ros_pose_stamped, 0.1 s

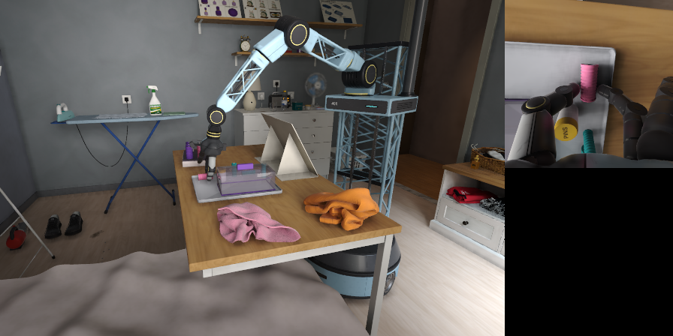R 831 -264 793, 10 -16 -98, -41 -91 10, 31, tips 0 -29 176, 30 123 158, 0 26 178, -30 124 157. Base. Camera 1487 837 1223, -61 -73 -30, -77 64 0
pose: {position: {x: 0.8312, y: -0.2643, z: 0.7929}, orientation: {x: 0.974, y: -0.207, z: 0.065, w: 0.067}}
gripper: {position: 0.0311}
thumb: {thumb_x: 0.0000, thumb_y: -0.0287, thumb_z: 0.1759}
index: {index_x: 0.0303, index_y: 0.1234, index_z: 0.1582}
middle: {middle_x: 0.0000, middle_y: 0.0258, middle_z: 0.1782}
ring: {ring_x: -0.0303, ring_y: 0.1243, ring_z: 0.1569}
base: {forward: 0.0000, left: 0.0000, turn_left: 0.000}

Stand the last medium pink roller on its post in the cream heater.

gripper: {position: 0.0121}
thumb: {thumb_x: 0.0000, thumb_y: -0.0251, thumb_z: 0.1759}
index: {index_x: 0.0303, index_y: 0.1250, index_z: 0.1571}
middle: {middle_x: 0.0000, middle_y: 0.0228, middle_z: 0.1782}
ring: {ring_x: -0.0303, ring_y: 0.1241, ring_z: 0.1571}
